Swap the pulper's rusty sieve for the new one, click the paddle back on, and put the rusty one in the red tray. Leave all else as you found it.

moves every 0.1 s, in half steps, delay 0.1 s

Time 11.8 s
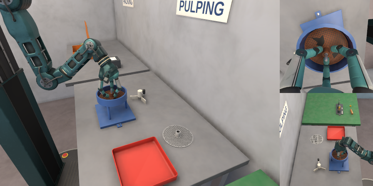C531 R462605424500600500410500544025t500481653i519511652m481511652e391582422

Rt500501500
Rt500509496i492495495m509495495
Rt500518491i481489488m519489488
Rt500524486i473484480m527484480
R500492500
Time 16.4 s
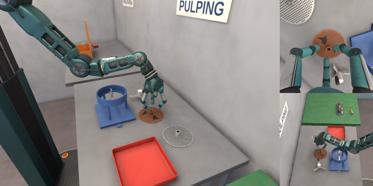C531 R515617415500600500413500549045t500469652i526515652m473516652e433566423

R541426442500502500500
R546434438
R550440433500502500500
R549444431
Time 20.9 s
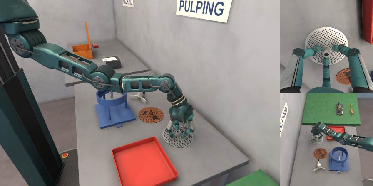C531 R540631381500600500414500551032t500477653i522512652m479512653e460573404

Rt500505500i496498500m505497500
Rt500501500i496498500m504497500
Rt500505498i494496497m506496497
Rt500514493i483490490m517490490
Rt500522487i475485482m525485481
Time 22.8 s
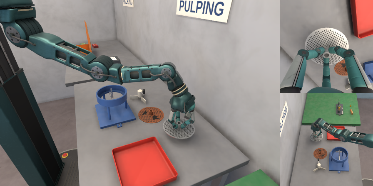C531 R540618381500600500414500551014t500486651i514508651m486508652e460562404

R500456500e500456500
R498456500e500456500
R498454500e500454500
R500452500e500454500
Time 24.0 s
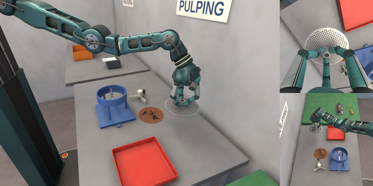C531 R540590381500600500414500551014t500486651i514508651m486508652e460532404

hold
hold
R502496500
Rt500520489m528484479
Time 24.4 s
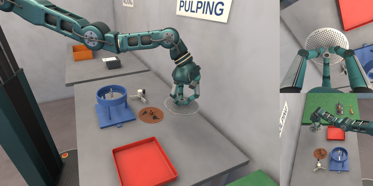C531 R539589381500600500414500551014t500486651i514508651m486508652e460531404

R498496500
R487490508
R472486517
R452488528
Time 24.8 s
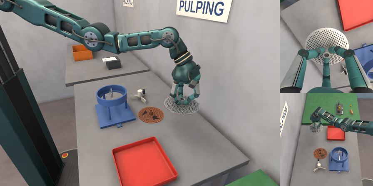C531 R539588381500600500414500551014t500486651i514508651m486508652e459533404

R433494538500502500500
R417498546
R407500550500502502500
R403504553
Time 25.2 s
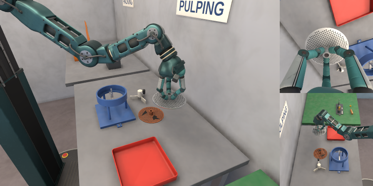C531 R523586390501600500414501552014t500486651i514508651m486508652e445555411

R401506553
R402508555
R404508555i474487483
R404506555502498502500
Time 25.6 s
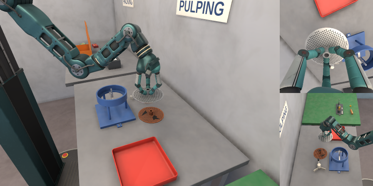C531 R504587400501600499415501552014t500486651i514508651m486508652e434566416

R404506555502496502500i474487483
R403508553500496502500i474487483
R404508555500494502500i474487483
R409506552500494502500i474487483
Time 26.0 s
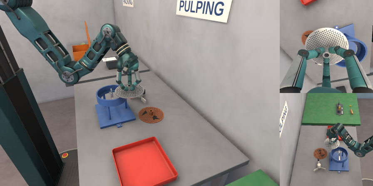C531 R484589412501600500413501550014t500486651i514508651m486508652e418575421

R415506549500492502500i474487483
R431506538500494502500i474487483
R450504527500494502500i474487483
R474502514i474487483
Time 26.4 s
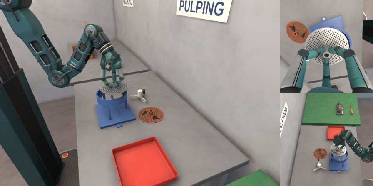C531 R465590422501600500411501546014t500486651i514508651m486508652e403580424

Ri474487483
R500500502i474487483
Ri474487483
Ri474487483
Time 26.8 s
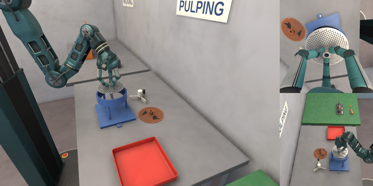C531 R462591424500600500410500544014t500486651i514508651m486508652e401581424

R502508500i474487483
R502520500i474487483m528483478
R500532500i474487483
R500542500i474487483
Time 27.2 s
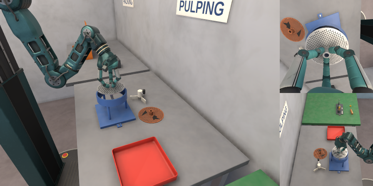C531 R462593424500600500410500544014t500486651i514508651m486508652e399581424

R500544500i474487483
R500540500i474487483
R500532500i474487483
R500526500i474487483
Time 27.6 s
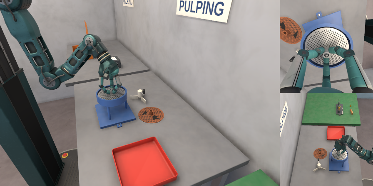C531 R462602424500600500410500544014t500486651i514508651m486508652e393582423

R500516500i474487483
Ri474487483
Ri474487483
Ri474487483
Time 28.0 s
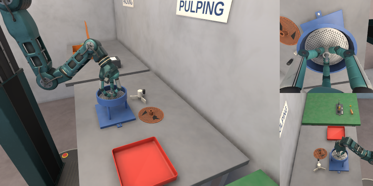C531 R462605424500600500410500544016t500485652i514508651m485508652e391582423

Rt500517491i478489486m524485483
R500500500t500507496i490495495m511493494
R500502500t500499500i500500501m500500501
Rt500499500i501500500m499500500
Rt500499500i501501500m499501500
Rt500498500i502501499m499501499
Rt500495500i504502500m497502500
R500486500t500488500i510506500m490505499
R500464500t500488500i510506501m490506500
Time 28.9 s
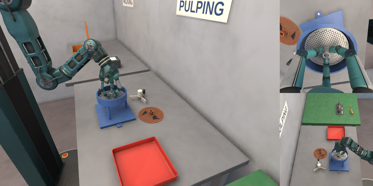C531 R462606424500600500410500544022t500481652i517510651m483510652e391582422

R500444500
R502434502
R510444511500496502500
R522466521500492502500
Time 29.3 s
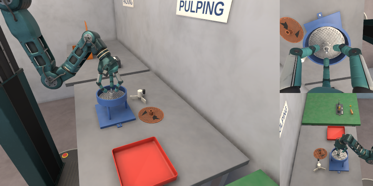C531 R462595424501600500410501544044t500470652i526515652m474515652e397581424

R538490536500488500500
R558508553500484500500
R570518567500482500500
R577520574500482500500
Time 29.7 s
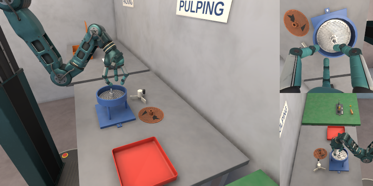C531 R470592431500600500407500536045t500469652i527515652m473516652e407579427

R580524576500484500500
R580530576502484498500
R575538571502486498500
R565546560502490498500
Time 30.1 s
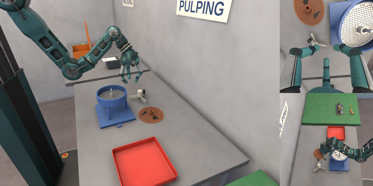C531 R487597447499600499403499524045t500469652i527515652m473516652e418574433

R543548541502494498500
R522546523502496498500
R508530509
R502512500
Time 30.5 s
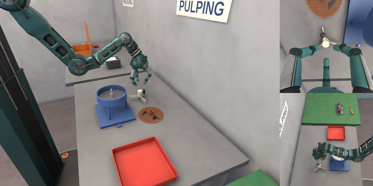C531 R497607457499600500402499519045t500469652i527515652m473516652e422571437

R500502498
hold
hold
R500510500
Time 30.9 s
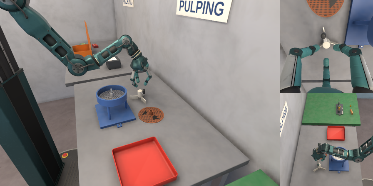C531 R497608457500600500402500518045t500469652i527515652m473516652e422571437

R500524500
R500540498
R500552500
R500554500
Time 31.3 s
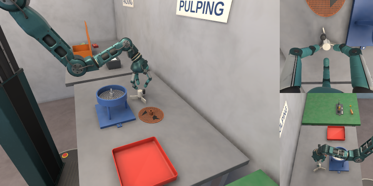C531 R497613457500600500402500518045t500469652i527515652m473516652e421572436

R502548500
R500538500
R500526500
R500514500
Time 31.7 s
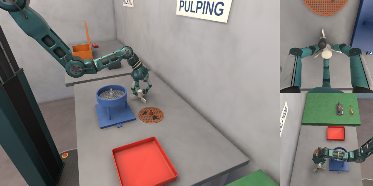C531 R498623457500600500402500518045t500469652i527515652m473516652e419573436

hold
hold
hold
Rt500503500i496498500m503498500
Rt500509500i491495500m508495500
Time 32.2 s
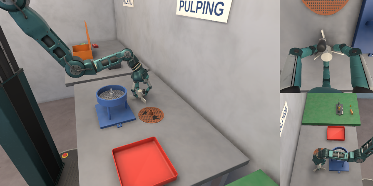C531 R498625457500600500402500519045t500469652i527515652m473516652e419573436

Rt500511500i490494500m510494500
Rt500511500i489494500m510494500
Rt500501500i496498499m503498499
Rt500513493i481489488m518490489
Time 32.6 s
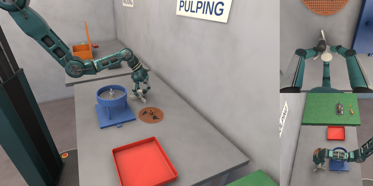C531 R498625457500600500402500518025t500479653i518510653m481511653e419573436

Rt500526484i466481473m533481474
Rt500534476i459476461m541477462
R500494500t500533477i460477462m539477464
R500478500t500532478m539478465
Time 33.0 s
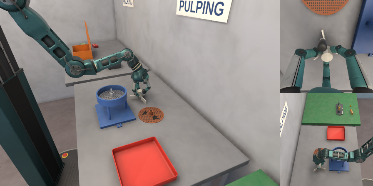C531 R498625457500600500402500518021t500482650i517510652m484509650e419573436

R500456500t500531479m538478466
R500430500i459476462
R498412498
R495398497
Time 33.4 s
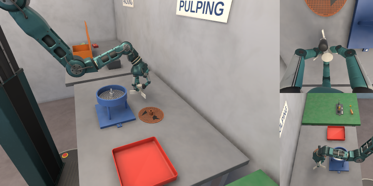C531 R498614457501600500402500518021t500482650i517510652m484509650e420573436

R488394490500502502500
R476398476
R461410460498504500500
R442430445498506500500
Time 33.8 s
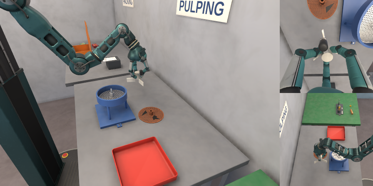C531 R492590452501600500402501520021t500482650i517510652m484509650e424570437

R430448435500508502500
R423466428500510502500
R420484424498510502500
R420500424498512502500
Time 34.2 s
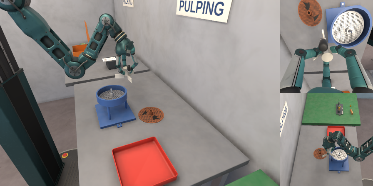C531 R479582440501600501403501526021t500482650i517510652m484509650e420573433

R425508429498514502500
R438512442498514502500
R456516457498510502500
R476524476500506502500
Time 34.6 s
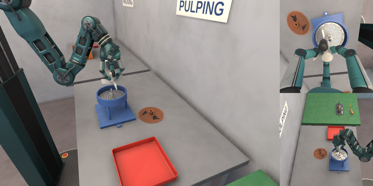C531 R464583426501600500406501535021t500482650i517510652m484509650e410578426

R490532491
R498534498
R500526500498500500500
R500512500
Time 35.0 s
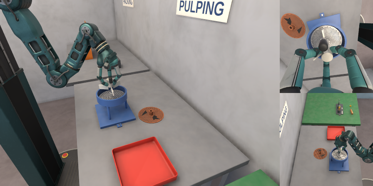C531 R462590424500600500407500536021t500482650i517510652m484509650e402580424

Rt500531480i459476461m539479467
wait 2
R500502498
R500504498
R500510498
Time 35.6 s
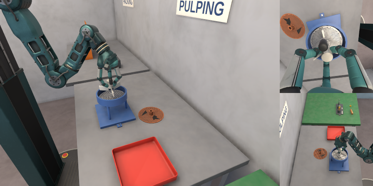C531 R462591424500600500407500536021t500482650i517510652m484509650e400581424

R500516500i459476460m539479467
R500518500m539479467
R500516500m539479467
R500510500m539479467
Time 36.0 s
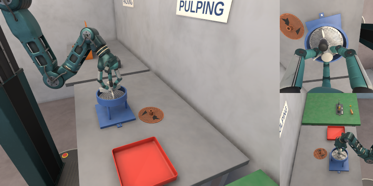C531 R462594424500600500407500536021t500482650i517510652m484509650e398581423

R500504500m539479467
Rm539479467
Rm539479467
R500500500m539479467
R500508500m539480467
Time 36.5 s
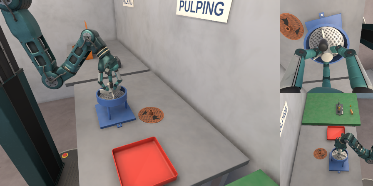C531 R462595424500600500407500536021t500482650i517510652m484509650e397581423

R500516500m539480467
R500518500m539480467
R500516500m539480467
R500520500m539480467
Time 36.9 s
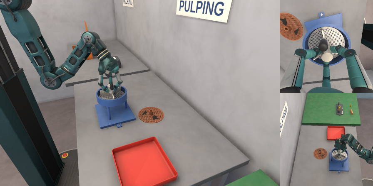C531 R462598424500600500407500536021t500482650i517510651m484509650e395582423

R498526500i459476461m539480467
R498532500t500531479i460477464m539478466
R500538500
R500538498
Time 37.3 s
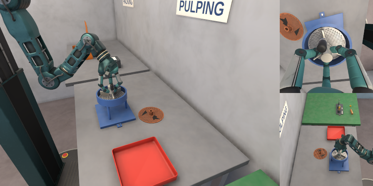C531 R462599424502600500407502536021t500482650i517510650m484509650e394582423

R498534498
R500524498
R500512498
R500504498
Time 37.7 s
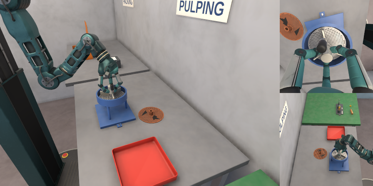C531 R462599424502600500407502536021t500482649i517510650m484509650e394582423

R498498498
R498498498
hold
hold
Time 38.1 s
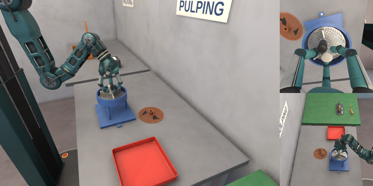C531 R462599424500600500407500536021t500482650i517510650m484509650e395582423

R500500498t500517491i476486486m522487486
R500502498t500501500i499500500m501500500
Rt500499500i501500500m499500500
Rt500499500
Rt500499499i501501499m500500499
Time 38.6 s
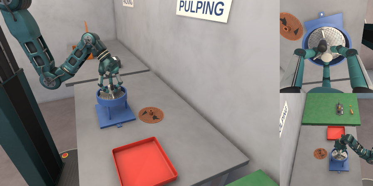C531 R462598424500600500407500536026t500480651i519511651m482511651e395582423

R500500498t500498500i502501500m499501500
R498484498t500492501i507504501m493504501
R500462500t500490501i507504501m491505501
R504442499t500493501m492504501
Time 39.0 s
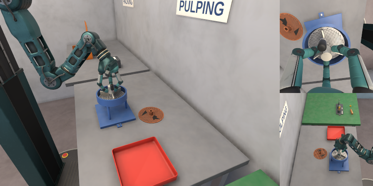C531 R462596423500600500407500536035t500474651i523513651m478513651e395582423

R510432500500502500500t500497501i503502501m497502501
R530436499t500499501
R554448497500504502500
R578452493500506502500
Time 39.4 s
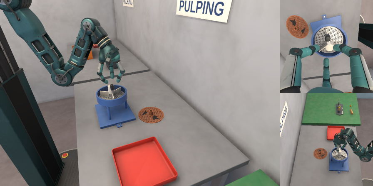C531 R467583423500600500407500537046t500469652i527516652m473516652e408579425

R592454493500508500500
R602456493500508498500
R602464493500508498500
R600480491500508500500
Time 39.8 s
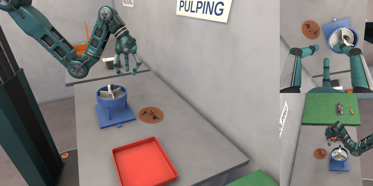C531 R487573422500600500409500542046t500469652i527516652m473516652e428569426

R595502488500508500500
R583532488500506498500
R567562491499506496500
R548588494
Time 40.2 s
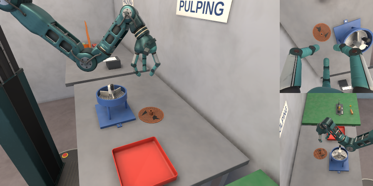C531 R506576419499600500412499547046t500469652i527516652m473516652e440560425

R530604495500502498500
R514612498
R504614499
R498610500
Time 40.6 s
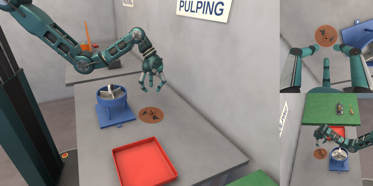C531 R512598419499600500413499548046t500469652i527516652m473516652e437563424

R498600500
R498576500
R498552500
R498528502
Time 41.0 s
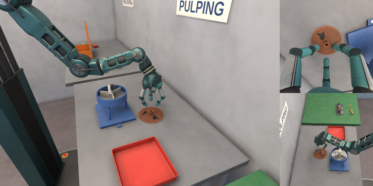C531 R512616419499600500413500548046t500469652i527516652m473516652e432567424

hold
R500500500
hold
R500502500
R500516500
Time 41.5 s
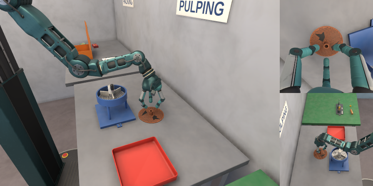C531 R512619419500600500412500548046t500469652i527516652m473516652e431568424

R500530500
R500544502
R500548502
R500540502
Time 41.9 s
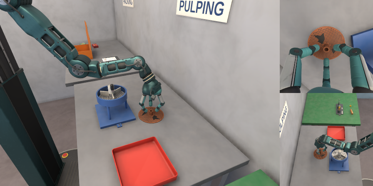C531 R512626419500600500413500548046t500469652i527516652m473516652e431568424

R500528500
R500514500
hold
R500500500
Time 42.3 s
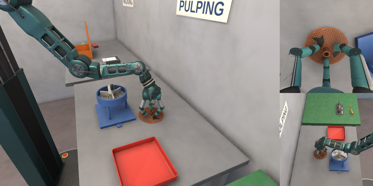C531 R512631419500600500413500548046t500469652i527516652m473516652e431568424

hold
Rt500502500i498499500m502499500
Rt500508500i493496500m507496500
Rt500511500i490494500m510494500
Rt500511500i489494500m510494500
Rt500503500i497498499m503498499
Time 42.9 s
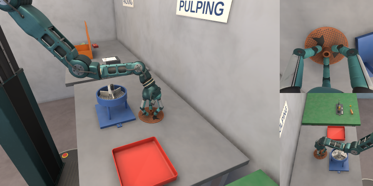C531 R512631419500600500413500548029t500478652i520512653m480512653e431568424

Rt500506498i491495496m509495496
Rt500515493i482489489m518489489
Rt500520490i476486485m524486485
R500498500m521488487
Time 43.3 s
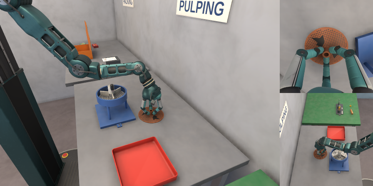C531 R512631419500600500413500548016t500483651i514508651m486508650e431568424

R500486498t500514493i482490490m517490490
R499470496
R497450484502504500500
R495440468500508500500t500515492i481489488m519489488
